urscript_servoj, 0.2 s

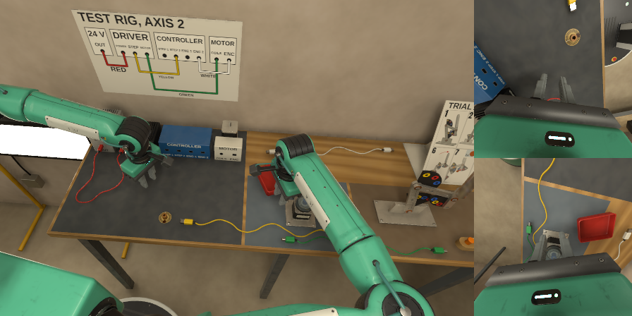R joints 114 70 -113 106 -82 88 -88, 532 -431 135, -1 0 -100, 85 53 -1, 26. L joints 102 15 -101 104 -80 80 -23, 501 -25 105, 0 2 -100, -95 32 1, 26. Torso joints 561. Base. Camera 72 -379 863, 61 11 -79, 24 -97 4
servoj([1.9895, 1.2263, -1.9637, 1.8510, -1.4344, 1.5442, -1.5364]) # right
rq_move(195) # right
servoj([1.7851, 0.2653, -1.7704, 1.8071, -1.4039, 1.4001, -0.3954]) # left
rq_move(195) # left
set_torso([0.561])
set_base([0.000, 0.000, 0.0000])

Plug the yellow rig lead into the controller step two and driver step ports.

servoj([2.0057, 1.3158, -1.9741, 1.7752, -1.4703, 1.5758, -1.5453]) # right
servoj([1.7923, 0.1231, -1.7653, 1.7491, -1.3777, 1.3854, -0.0636]) # left
